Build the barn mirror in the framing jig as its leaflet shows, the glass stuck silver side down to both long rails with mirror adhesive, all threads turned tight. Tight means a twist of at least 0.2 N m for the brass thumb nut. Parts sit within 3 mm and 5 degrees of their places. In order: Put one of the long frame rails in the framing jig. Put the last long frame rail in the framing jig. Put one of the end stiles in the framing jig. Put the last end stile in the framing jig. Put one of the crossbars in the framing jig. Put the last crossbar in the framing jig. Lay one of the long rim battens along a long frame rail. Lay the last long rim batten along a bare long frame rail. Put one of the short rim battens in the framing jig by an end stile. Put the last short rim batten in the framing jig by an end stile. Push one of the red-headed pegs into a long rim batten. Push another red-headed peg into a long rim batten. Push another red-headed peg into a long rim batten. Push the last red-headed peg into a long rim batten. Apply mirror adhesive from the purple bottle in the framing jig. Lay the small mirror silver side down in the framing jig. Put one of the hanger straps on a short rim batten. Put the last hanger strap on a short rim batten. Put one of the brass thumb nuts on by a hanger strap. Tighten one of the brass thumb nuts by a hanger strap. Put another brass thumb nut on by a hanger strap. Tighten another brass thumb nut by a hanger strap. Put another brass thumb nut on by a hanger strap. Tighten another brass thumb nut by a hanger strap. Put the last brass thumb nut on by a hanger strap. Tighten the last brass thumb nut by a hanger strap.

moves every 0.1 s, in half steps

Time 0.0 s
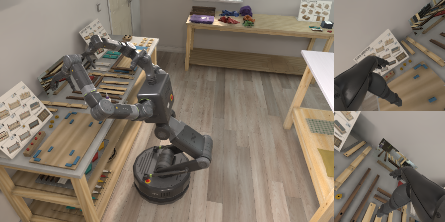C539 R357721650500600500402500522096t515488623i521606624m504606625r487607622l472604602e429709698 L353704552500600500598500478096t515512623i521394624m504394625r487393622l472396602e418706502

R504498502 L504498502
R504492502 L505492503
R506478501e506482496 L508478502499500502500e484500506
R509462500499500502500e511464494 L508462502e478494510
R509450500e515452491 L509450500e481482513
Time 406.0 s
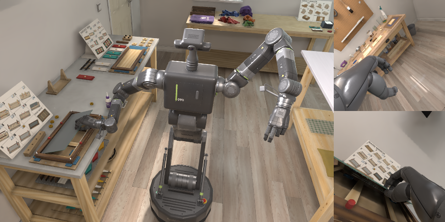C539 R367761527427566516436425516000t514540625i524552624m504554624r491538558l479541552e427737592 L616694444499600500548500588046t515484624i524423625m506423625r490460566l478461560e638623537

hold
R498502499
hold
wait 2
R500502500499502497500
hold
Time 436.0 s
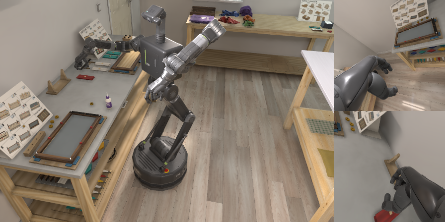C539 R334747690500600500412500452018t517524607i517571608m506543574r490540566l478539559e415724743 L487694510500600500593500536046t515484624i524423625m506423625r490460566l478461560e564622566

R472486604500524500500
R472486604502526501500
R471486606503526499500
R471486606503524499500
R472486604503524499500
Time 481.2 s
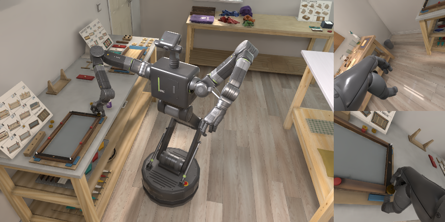C539 R387774573502600493414505551023t516520607i517573608m507543574r490540566l479539559e386687628 L555717475500600500576500565046t515484624i524423625m506423625r490460566l478461560e609646554

R499482502
R499482502
R499482502
R499486502
R499490502
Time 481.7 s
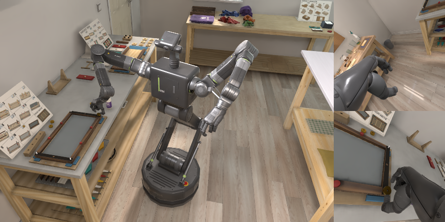C539 R387770574502600493414505551023t516520607i517573608m507543574r490540566l479539559e387686631 L555717475500600500576500565046t515484624i524423625m506423625r490460566l478461560e609646554

R500494500
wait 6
R501498498
hold
hold
hold
Rt500500501i500502502m499500501
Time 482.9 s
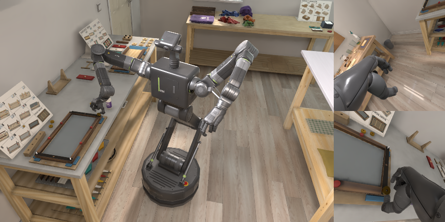C539 R387769574502600493414505551023t516520607i517573608m507543574r490540566l479539559e387686631 L555717475500600500576500565046t515484624i524423625m506423625r490460566l478461560e609646554

Rt501495509i500509511m499502514
Rt502484516i501521516m498512534
Rt500474514i506526512m499542546
Rt499476507i506517505m501552534
Rt499485501i505506501m502542514
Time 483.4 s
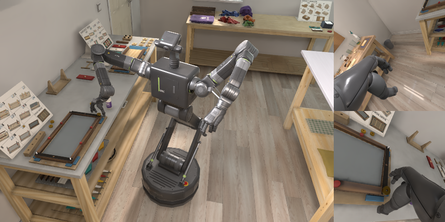C539 R387769574502600493414505551089t517492624i522603625m505589626r490540566l479539559e387686631 L555717475500600500576500565046t515484624i524423625m506423625r490460566l478461560e609646554

Rt498493499i502504499m502526501
hold
Rt499501500i501501500m500501499
R498500499500490500500t499507501i501490501m500491500
R498500499499474502500t500512501i500484501m500488500
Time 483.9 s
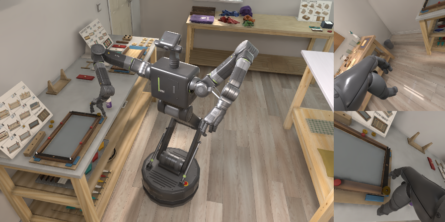C539 R387769574503600493412505547090t515493624i524598626m506599625r490540566l479539559e387686632 L555717475500600500576500565046t515484624i524423625m506423625r490460566l478461560e609646554

R500498500498446504500t500514501m500488500
R500498500497416505500t500512500i500490500m500488500
R500498500498408508500t500512500i500488500m500488500e514588619
R500500500497418507500t500513500i500488500m500488500
R501500498497428505500t500512500i500488500m500488500
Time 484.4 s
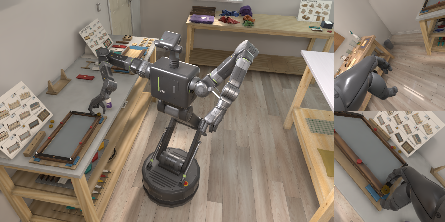C539 R387769574502600493402501479050t515514625i524578625m506579625r490540566l479539559e390703656 L555717475500600500576500565046t515484624i524423625m506423625r490460566l478461560e609646554

R502500496498426504500t500510500i500495500m500489500e559672593
R502500496499422506500t500508500i500495500m500495500
R497502501498418508500t500503500i500496500m500497500
R497500501497414507500t500499500i500499500m500499500
R498500499497408505500t500504499i500497499m500496499r500500499
